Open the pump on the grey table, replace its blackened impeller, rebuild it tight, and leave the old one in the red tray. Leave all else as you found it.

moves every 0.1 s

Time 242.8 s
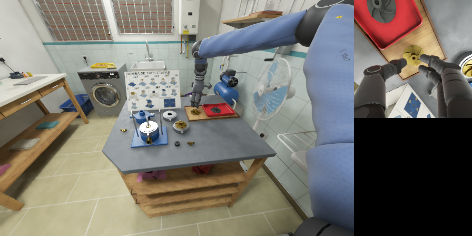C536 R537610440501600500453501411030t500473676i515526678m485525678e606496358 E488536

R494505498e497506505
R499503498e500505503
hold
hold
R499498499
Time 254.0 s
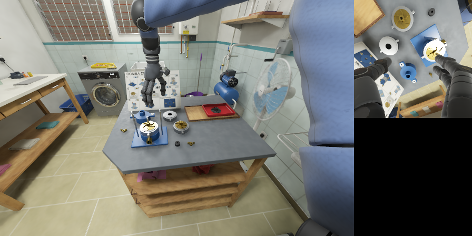C536 R474576401500600499453499412107t500434676i515564678m485565678e571468349 E488536

R519525536e502517514
R517532533e503522517
R515538530e502524518
R513540526e502525518
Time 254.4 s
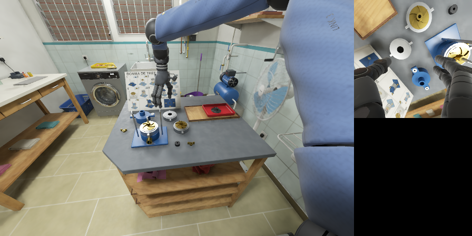C536 R482590416500600499453499412108t500434676i515564678m485565678e571476355 E488536

R511541522e502526518
R510540519e502526517
R508535515501501500500e504527516
R505528511e508531517
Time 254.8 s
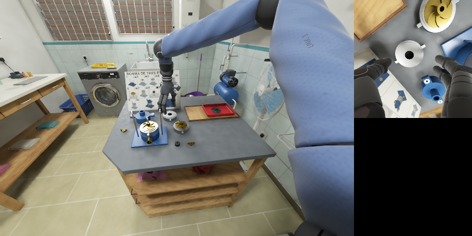C536 R487607425500600499453499412108t500434676i515564678m485565678e572487362 E488536

R503519506e507526514
R501512501
hold
R498500498
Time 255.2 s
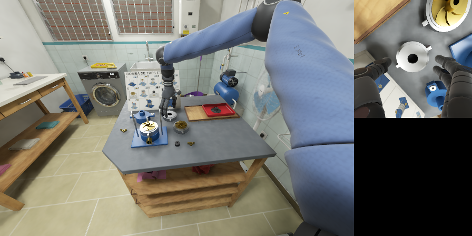C536 R488614427500600500452500412108t500434676i515564678m485565678e574493365 E488536

hold
hold
R500503499
R499507499500499501500
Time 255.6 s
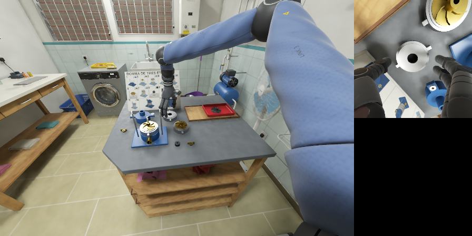C536 R488614427500600500452500412108t500434676i515564678m485565678e574494366 E488536

R499514499
R500518499
R500517498
R499511499
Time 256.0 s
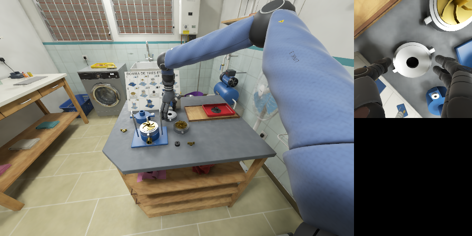C536 R488622427500600500453499412108t500434676i515564678m485565678e575498368 E488536

R499507499
R499505499
hold
R499500499
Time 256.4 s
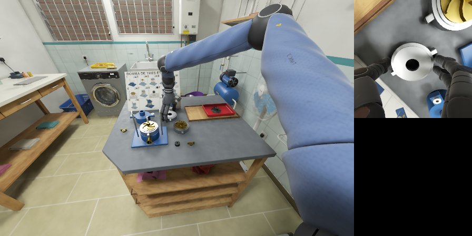C536 R488624427499600500453499412108t500434676i515564678m485565678e575500369 E488536

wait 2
Rt500506500i500495500m500496500
Rt500507500i500494500
Ri500494500m500496500
Rt500498500i500494500m500495500
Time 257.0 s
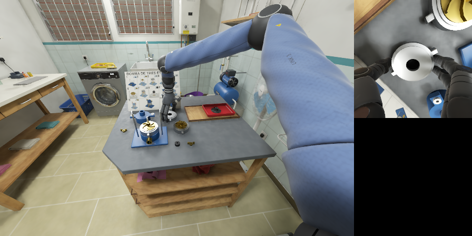C536 R488625427499600500453500412098t500440676i515559678m485561678e575500369 E488536

Rt500496500i500494500
Ri500499500m500495500
Rm500495500
Rm500495500
Rm500495500
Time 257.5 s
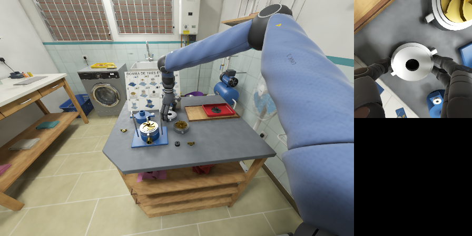C536 R488625427499600500453500412098t500436676i515557678m485555678e575500369 E488536

Rt500507500i500496500m500497500
Rt500515500i500490500m500492500
Rt500523499i500484499m500487499
Rt500522499i500484500m500484499
Rt500523498i500482499m500482498
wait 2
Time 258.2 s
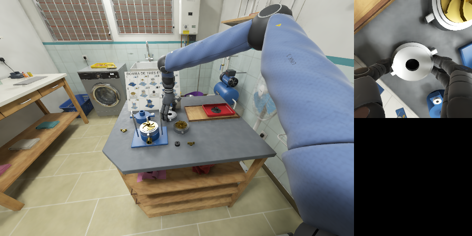C536 R488625427499600500453499412091t500440676i515555678m485553678e575500369 E488536

R499493499
R499487498e497493497
R499476497
R497466494
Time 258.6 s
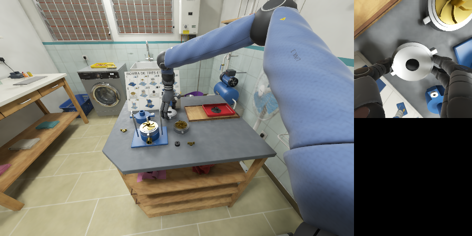C536 R488618426499600500453500412091t500440676i515555678m485553678e575496367 E488536

R494459487
R490456479500500499500
R487454476e495475486
R486455475e494475485
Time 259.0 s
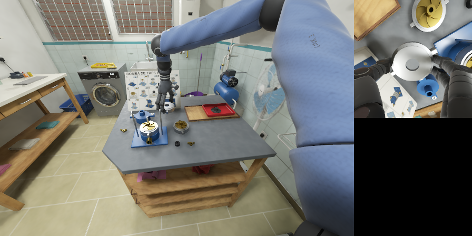C536 R483599418500600501453500412091t500440676i515555678m485553678e575486361 E488536

R486456473e495477486
R485458471e496480487
R483460468e495480487
R482465465e493482487
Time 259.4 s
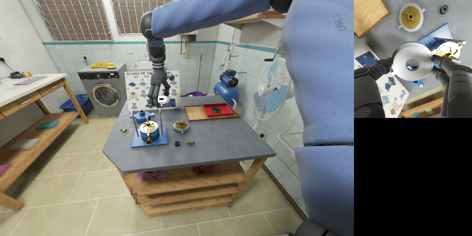C536 R477582405500600501453500412091t500440676i515555678m485553678e574476355 E488536

R480470462500499500500e490476482
R478476459e487473479
R477483456e488481486
R477493455e490493495
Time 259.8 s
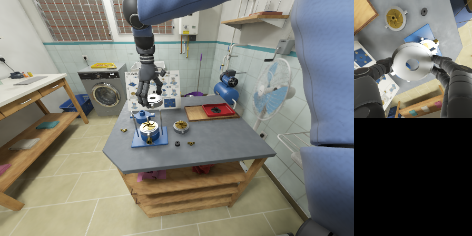C536 R468574388500600501454501411091t500440676i515555678m485553678e570465347 E488536

R479508460e491503504
R483522468e491511511
R490535481e493519517
R496542493e495524520
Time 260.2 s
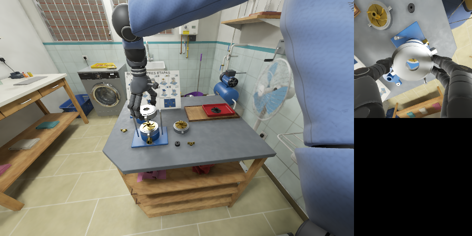C536 R462585377500600501454501411091t500440676i515555678m485553678e566468350 E488536

R499539498e499527522
R499530498e500527521
R499519499e500519514
R500511499
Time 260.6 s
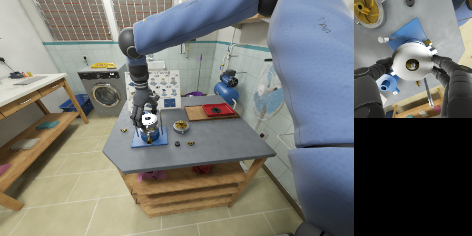C536 R462598377500600500454500411091t500440676i515555678m485553678e565478357 E488536

R500504498
hold
R499498499
hold
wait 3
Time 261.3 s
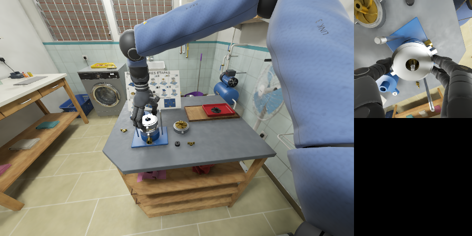C536 R462599377499600500454500411091t500440676i515555678m485553678e566479358 E488536

R499502499499499499500
R498507498
R498509499499499500500
R499507499500499500500
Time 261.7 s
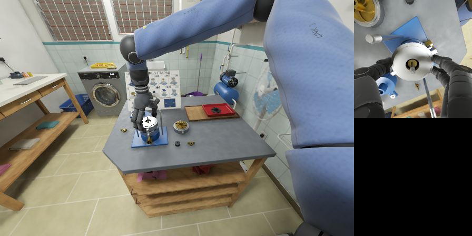C536 R462602377500600499455499411091t500440676i515555678m485553678e565481359 E488536

R500505499
R499504498
hold
hold
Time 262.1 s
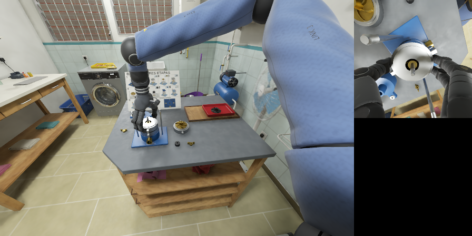C536 R461603377500600499455499411091t500440676i515554678m485553678e564482360 E488536

R500502500
hold
R499502500
R498502499
R498502498
R498502497
